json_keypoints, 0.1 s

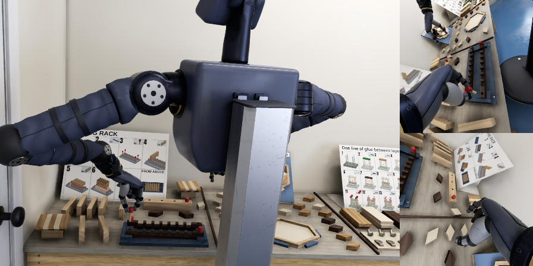R 389 -187 993, 0 0 -100, 73 68 0, 47, tips 15 4 125, 15 89 125, 6 44 74, -10 40 66, -22 39 60. L 277 203 969, 0 0 -100, -17 98 0, 3, tips 15 -35 124, 16 -60 125, 7 -45 62, -10 -43 56, -22 -42 51. Base. Camera -812 469 1491, 89 -40 -22, -39 -92 9
{"right": {"points": [389.1, -186.1, 1113.2, 364.5, -209.5, 993.3, 413.4, -164.0, 993.0], "thumb": [14.9, 4.5, 124.6], "index": [14.8, 89.1, 125.1], "middle": [6.2, 43.5, 73.9], "ring": [-9.8, 40.0, 65.6], "little": [-21.7, 38.7, 59.8]}, "left": {"points": [276.5, 203.6, 1088.8, 274.9, 214.4, 968.8, 278.9, 192.2, 968.9], "thumb": [14.9, -35.3, 124.2], "index": [15.6, -60.3, 125.0], "middle": [6.8, -45.4, 62.2], "ring": [-10.1, -43.0, 55.8], "little": [-21.8, -41.7, 51.0]}, "base": [0.0, 0.0, 0.000]}

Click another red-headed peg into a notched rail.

{"right": {"points": [389.5, -186.6, 1112.8, 364.7, -210.1, 992.9, 413.9, -164.3, 992.6], "thumb": [15.0, 4.7, 124.7], "index": [14.8, 89.7, 125.1], "middle": [6.2, 43.8, 73.7], "ring": [-9.8, 40.0, 65.8], "little": [-21.4, 39.1, 59.4]}, "left": {"points": [265.4, 205.9, 1075.9, 263.8, 215.6, 955.9, 267.2, 195.9, 955.9], "thumb": [16.1, -48.6, 120.1], "index": [17.5, -47.4, 120.6], "middle": [6.8, -45.4, 62.1], "ring": [-10.2, -43.4, 55.6], "little": [-21.0, -40.9, 51.6]}}
